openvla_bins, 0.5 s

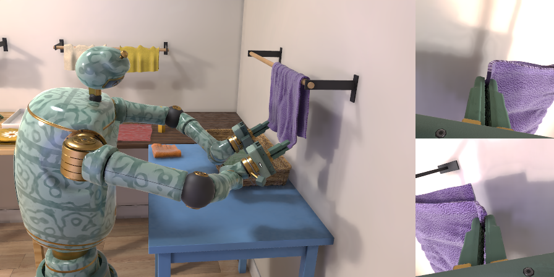R 255 21 1271, 86 -51 -4, 48 79 37, 4. L 222 -50 1479, 86 -51 -5, -49 -80 -36, 3. Base. Camera 715, 4 -94 -33

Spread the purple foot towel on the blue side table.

87 116 116 128 126 132 0 84 115 117 127 126 134 0 128 128 128
